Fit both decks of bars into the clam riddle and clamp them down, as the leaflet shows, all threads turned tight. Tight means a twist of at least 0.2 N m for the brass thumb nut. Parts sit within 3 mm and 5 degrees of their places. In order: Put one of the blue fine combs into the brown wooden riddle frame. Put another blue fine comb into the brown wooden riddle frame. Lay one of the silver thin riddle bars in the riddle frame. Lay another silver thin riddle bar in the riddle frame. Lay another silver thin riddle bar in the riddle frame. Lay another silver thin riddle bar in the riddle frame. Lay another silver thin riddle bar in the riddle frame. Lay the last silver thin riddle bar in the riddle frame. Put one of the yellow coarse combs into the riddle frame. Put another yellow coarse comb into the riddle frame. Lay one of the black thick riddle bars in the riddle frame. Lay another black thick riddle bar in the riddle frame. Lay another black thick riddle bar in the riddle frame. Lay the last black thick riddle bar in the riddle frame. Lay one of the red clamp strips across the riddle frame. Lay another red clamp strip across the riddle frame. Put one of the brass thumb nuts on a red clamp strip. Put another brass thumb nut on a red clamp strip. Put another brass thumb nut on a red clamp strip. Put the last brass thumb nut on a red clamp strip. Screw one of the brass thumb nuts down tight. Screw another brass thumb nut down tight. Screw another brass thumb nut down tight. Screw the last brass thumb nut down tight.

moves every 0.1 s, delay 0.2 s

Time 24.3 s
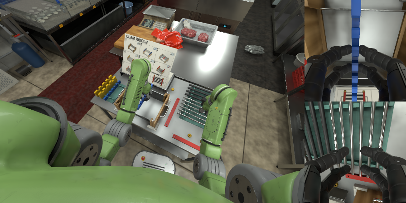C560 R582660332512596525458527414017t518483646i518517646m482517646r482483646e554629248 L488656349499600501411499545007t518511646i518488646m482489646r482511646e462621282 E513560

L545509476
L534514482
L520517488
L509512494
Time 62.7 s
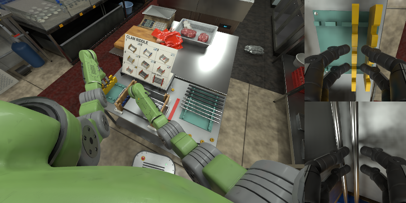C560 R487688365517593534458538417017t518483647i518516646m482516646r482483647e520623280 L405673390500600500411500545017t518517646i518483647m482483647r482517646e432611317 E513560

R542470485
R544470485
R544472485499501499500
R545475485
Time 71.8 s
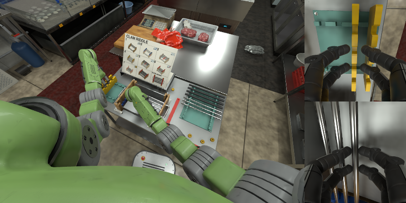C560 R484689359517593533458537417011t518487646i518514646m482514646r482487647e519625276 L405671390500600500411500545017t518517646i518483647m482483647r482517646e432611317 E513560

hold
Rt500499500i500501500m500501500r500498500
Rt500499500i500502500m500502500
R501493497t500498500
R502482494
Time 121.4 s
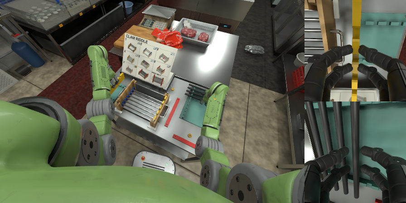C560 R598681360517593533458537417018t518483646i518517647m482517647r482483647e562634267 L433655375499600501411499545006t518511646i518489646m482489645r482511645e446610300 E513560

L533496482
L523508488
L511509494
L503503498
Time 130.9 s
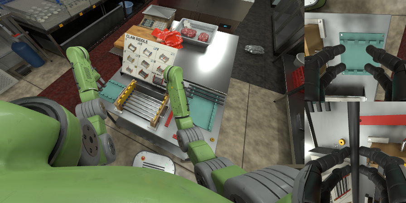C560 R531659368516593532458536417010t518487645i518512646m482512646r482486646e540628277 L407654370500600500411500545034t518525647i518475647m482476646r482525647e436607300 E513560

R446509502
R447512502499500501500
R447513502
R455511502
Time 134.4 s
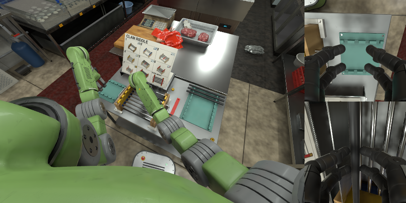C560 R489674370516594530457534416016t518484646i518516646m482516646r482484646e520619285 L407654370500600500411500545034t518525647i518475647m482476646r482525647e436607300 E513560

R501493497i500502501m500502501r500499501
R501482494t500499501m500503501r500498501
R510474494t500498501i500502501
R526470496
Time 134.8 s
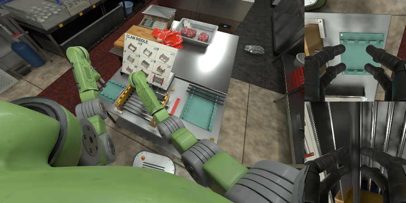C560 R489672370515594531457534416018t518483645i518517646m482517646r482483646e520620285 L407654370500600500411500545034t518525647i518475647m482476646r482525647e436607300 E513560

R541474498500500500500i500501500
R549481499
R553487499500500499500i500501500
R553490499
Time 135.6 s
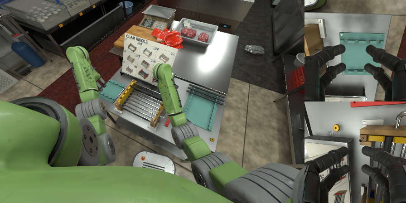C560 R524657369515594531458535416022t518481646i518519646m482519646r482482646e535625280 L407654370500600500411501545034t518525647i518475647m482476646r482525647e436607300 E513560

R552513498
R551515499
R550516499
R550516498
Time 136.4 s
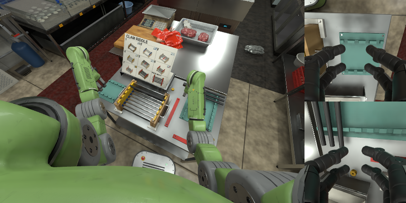C560 R570670368516593532458536417022t518481646i518519646m482519646r482482646e554631274 L407654370500600500411500545034t518525647i518475647m482476646r482525647e436607300 E513560

R550516498501500499500
R550516498
R544513498
R534510498501500500500
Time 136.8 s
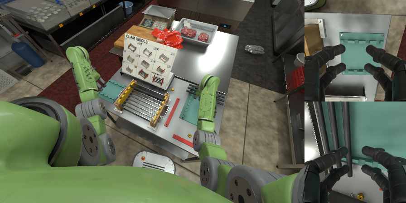C560 R589677368516593532458536417022t518481646i518519646m482519646r482482646e559631274 L407654370500600500411500545034t518525647i518475647m482476646r482525647e436607300 E513560

R522506498
R509502499501500499500
hold
hold
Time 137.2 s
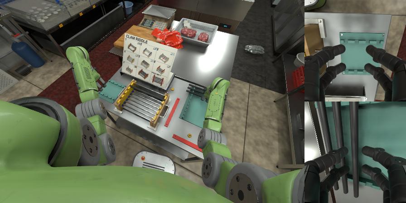C560 R602681368516593533458537417022t518481646i518519646m482519646r482482646e565631275 L407654370500600500411500545034t518525647i518475647m482476646r482525647e435607300 E513560

hold
hold
hold
R500501499
hold
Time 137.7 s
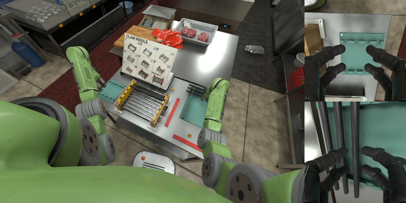C560 R602681368517593534458538417022t518481646i518519646m482519646r482482646e565631275 L407654370500600500411500545034t518525647i518475647m482476646r482525647e436607300 E513560

hold
hold
R502508502
R504517505
R505520506
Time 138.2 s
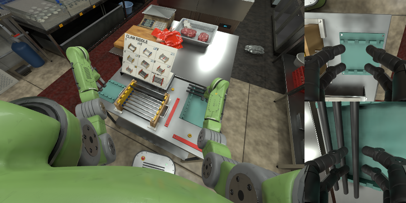C560 R602681368517593534458538417022t518481646i518519646m482519646r482482646e565631275 L407654370500600500411500545034t518525647i518475647m482476646r482525647e436607300 E513560

R504517505
R502510502
hold
hold
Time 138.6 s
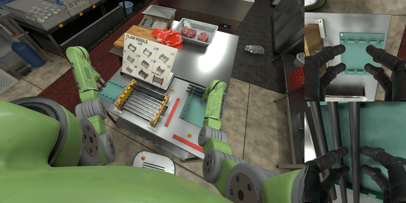C560 R604690371517593533458537417022t518481646i518519646m482519647r482482646e566630277 L407654370500600500411500545034t518525647i518475647m482476646r482525647e435607300 E513560

hold
hold
Rt500504500i500495500m500495500r500504500
hold
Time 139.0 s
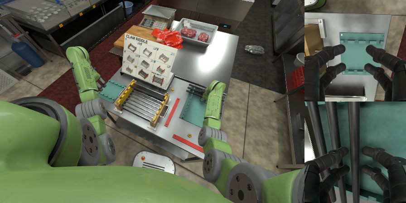C560 R604690371517593534458538417022t518481646i518519646m482519646r482482646e566630278 L407654370500600500411500545034t518525647i518475647m482476646r482525647e436607300 E513560

Rt500505500m500495500r500505500
R501499499t500503499i500495498m500495498r500505498
Rt500510496i500486494m500485494r500514494
Rt500515493i500477489m500477489r500522489
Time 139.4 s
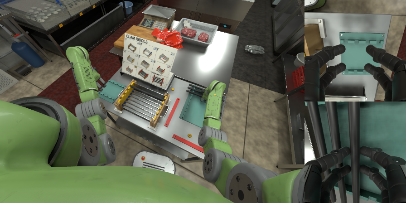C560 R604690371517593534458538417014t518485647i518515647m482515647r482485647e566630277 L407654370500600500411500545034t518525647i518475647m482476646r482525647e436607300 E513560

R500499499i500479490m500479490r500521490
Ri500481491
Rt500513494m500481491r500520491
Ri500482492
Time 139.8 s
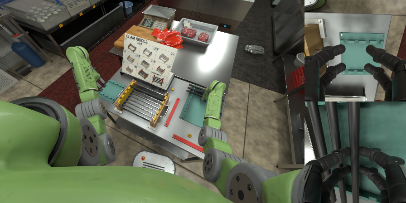C560 R604690371517593534458538417010t518487646i518513645m482512646r482486646e566630277 L407654370500600500411500545034t518525647i518475647m482476646r482525647e436607300 E513560

Rm500482491
R500492499
R499480499
R487473498
R468474496
R455477495
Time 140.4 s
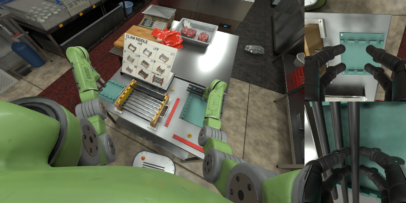C560 R604686371517593534458538417010t518487646i518513645m482512645r482487646e566630277 L407654370500600500411500545034t518525647i518475647m482476646r482525647e435607300 E513560

R450479495499500501500
R449480495
R448481496
R448481496
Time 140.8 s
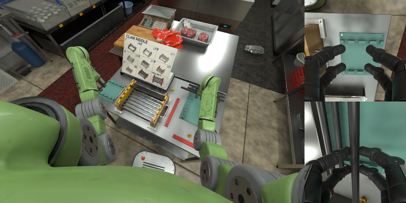C560 R587676370517593534458538417010t518487646i518513645m482512645r482487646e559631274 L407654370500600500411500545034t518525647i518475647m482476646r482525647e436607300 E513560

R449481495
R449481494499500501500
R448480495
R448482495
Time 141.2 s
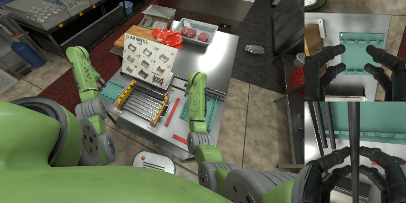C560 R564668368517593533458537417010t518487646i518513645m482512645r482487646e551631273 L407654370500600500411500545034t518525647i518475647m482476646r482525647e436607300 E513560

R447484495
R447489495
R446494494499500501500
R446499494
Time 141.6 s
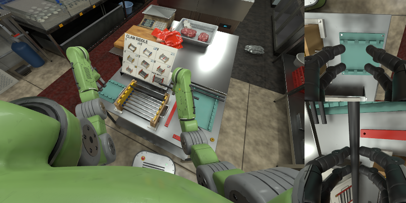C560 R542660366517593533458537417010t518487646i518513645m482512645r482487646e543629274 L407654370500600500411500545034t518525647i518475647m482476646r482525647e436607300 E513560

R447504494
R447508494499499501500
R447509494
R448509495
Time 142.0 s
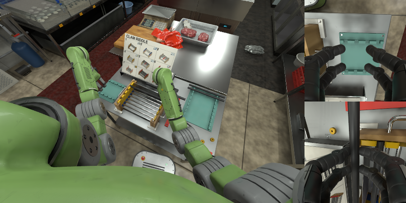C560 R518660364516593532458536417010t518487646i518513645m482512645r482487646e534627276 L407654370500600500411500545034t518525647i518475647m482476646r482525647e436607300 E513560

R448509495500500501500
R453508495
R463506495500500501500
R478503496
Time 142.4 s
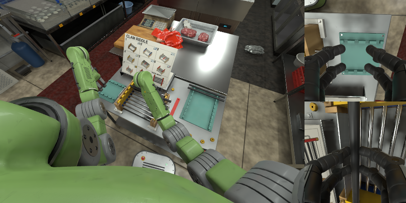C560 R495664362516594531458535416010t518487646i518513645m482512645r482487646e524624278 L407654370500600500411500545034t518525647i518475647m482476646r482525647e436607300 E513560

R492500498
R499500498
R501499499
hold
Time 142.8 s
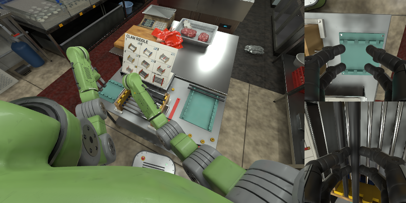C560 R484666361516594530458534416010t518487646i518513645m482512645r482487646e519621280 L407654370500600500411500545034t518525647i518475647m482476646r482525647e437607300 E513560

hold
R501505499
R501510498
R502511498
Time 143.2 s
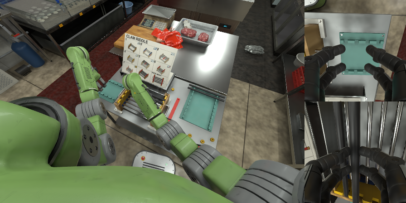C560 R484667361515594531458534416010t518487646i518513645m482512645r482487646e518621280 L407654370500600500411500545034t518525647i518475647m482476646r482525647e436607300 E513560

R501510498
R501510499
R501508499
R501504499t500514493m500482492
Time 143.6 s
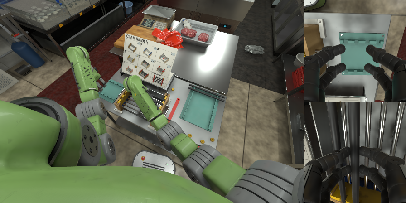C560 R484671361515594530457534416010t518487646i518513645m482512645r482487646e519622279 L407654370500600500411500545034t518525647i518475647m482476646r482525647e436607300 E513560

hold
Rt500515493i500481491m500481492r500521490
R500499499
Rt500511495i500485494m500485494r500517493
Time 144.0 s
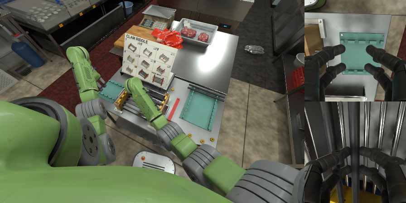C560 R484674361515594531457534416010t519487646i518513645m482513645r482487645e519623279 L407654370500600500411500545034t518525647i518475647m482476646r482525647e436607300 E513560

Rt500504498i500495498m500495498r500506498
Rt500499500i500501500m500501500r500499500
Rt500499500i500501500m500501500r500499500
Rt500498500i500501500m500501500r500498500
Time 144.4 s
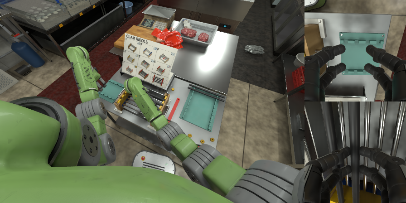C560 R484674361515594531457534416011t519487646i518513646m482513646r482486646e519623279 L407654370500600500411500545034t518525647i518475647m482476646r482525647e436607300 E513560

Rt500498500i500501500m500501500
hold
hold
R502497498i500501500m500502500r500499500
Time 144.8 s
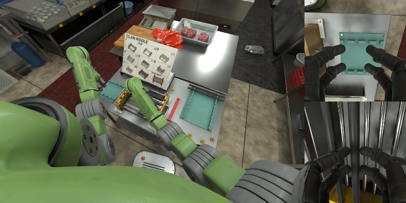C560 R484674361515594531458534416015t519484646i518515646m482515646r482484646e519623279 L407654370500600500411500545034t518525647i518475647m482476646r482525647e436607300 E513560

R502487496t500499500i500502500r500498500
R506476495t500498500i500502500m500502500
R523476498
R543482503501500499500t500499501i500502501m500502501r500499501
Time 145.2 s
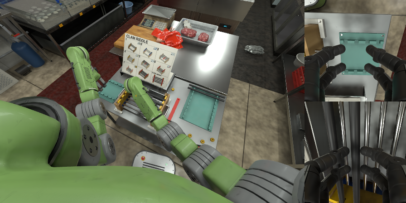C560 R484672361515594531458534416017t519483646i518517646m482517646r482483646e519623279 L407654370500600500411500545034t518525647i518475647m482476646r482525647e436607300 E513560

R554486506
R556488506
R556489506
R556490506501501499500
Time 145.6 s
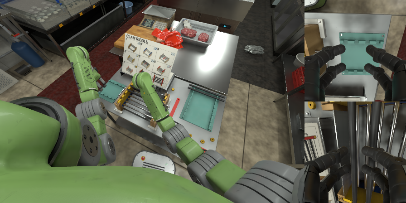C560 R499663362515593532458536416021t519481647i518519647m482519647r482481647e527625277 L407654370500600500411501545034t518525647i518475647m482476646r482525647e436607300 E513560

R556492506
R556496506501500498500
R555501506
R555506506501500499500
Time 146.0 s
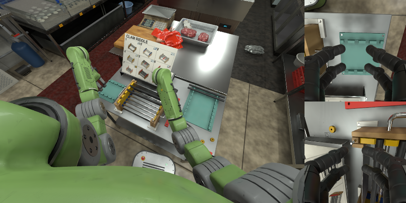C560 R523659365516593533458536417022t519481647i518519647m482519647r482481647e536627275 L407654370500600500411501545034t518525647i518475647m482476646r482525647e436607300 E513560

R555512505502500499500
R554515505
R553516505
R553516506502501499500
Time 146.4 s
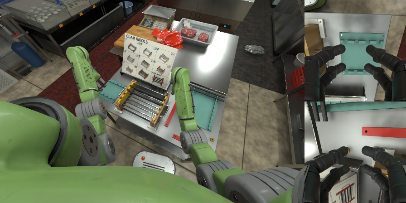C560 R547662368517592534459538417022t519481647i518519647m482519647r482481647e545629274 L407654370500600500411500545034t518525647i518475647m482476646r482525647e436607300 E513560

R553517506
R552517505
R552516505501500499500
R553516505502500499500
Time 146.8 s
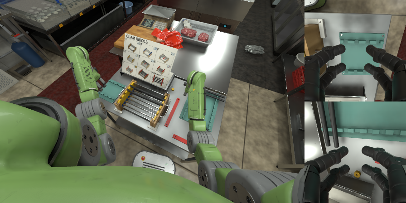C560 R570669371517592535458539418022t519481647i518519647m482519647r482481647e553631274 L407654370500600500411500545034t518525647i518475647m482476646r482525647e436607300 E513560

R553516506502500499500
R551516505502500499500
R542513504
R531509503
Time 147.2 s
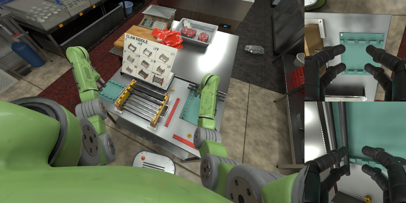C560 R592677374518591536459541419022t519481647i518519647m482519647r482481647e561630277 L407654370500600500411500545034t518525647i518475647m482476646r482525647e436607300 E513560

R516504501501500499500
hold
hold
hold
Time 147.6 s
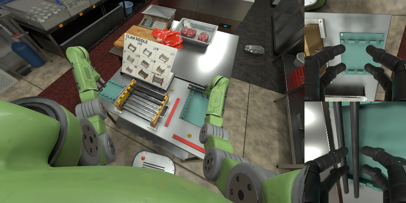C560 R606681376518591537459542419022t519481647i518519647m482519647r482481647e567628280 L407654370500600500411500545034t518525647i518475647m482476646r482525647e435607300 E513560

hold
hold
R503508503
R505517506
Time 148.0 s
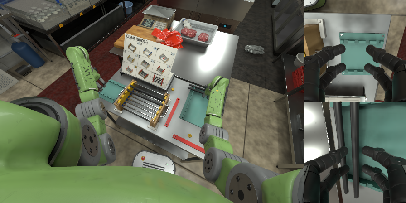C560 R606681376519591538459542419022t519481647i518519647m482519647r482481647e567628279 L407654370500600500411500545034t518525647i518475647m482476646r482525647e436607300 E513560

R505520507
R504517506
R503509503
hold
